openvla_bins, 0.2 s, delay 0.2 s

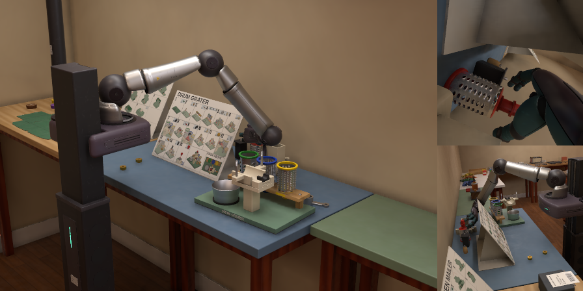R 159 -26 2443, 34 4 94, -93 -12 34, 80, tips 15 -1 125, 24 94 126, 7 95 125, -10 40 66, -21 39 59. Base. Camera 1759, 0 -95 -32

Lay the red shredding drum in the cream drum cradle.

128 132 129 128 128 128 212 128 128 128 128 128 128 128 128 128 128 128 128 128 128 128 128 128 128
